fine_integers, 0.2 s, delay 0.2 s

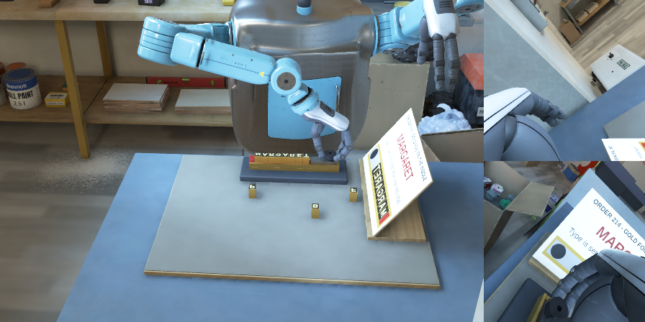R 449 10 71, 0 0 -100, 27 96 0, 19, tips 15 29 124, 24 64 126, 6 62 125. L 627 149 347, 0 0 -100, -100 0 0, 96, tips 15 12 123, 21 -106 124, 4 -106 125. Camera 1634 -278 816, -84 6 -53, 9 100 -3
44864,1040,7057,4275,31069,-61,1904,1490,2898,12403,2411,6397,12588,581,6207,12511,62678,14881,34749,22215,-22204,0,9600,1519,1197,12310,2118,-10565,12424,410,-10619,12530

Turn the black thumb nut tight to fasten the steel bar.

44824,1022,6961,12961,28602,-59,424,1638,4271,12018,2228,5506,12343,640,5538,12280,62714,14925,34741,22218,-22202,-4,9600,1519,1197,12310,2118,-10565,12424,410,-10619,12530
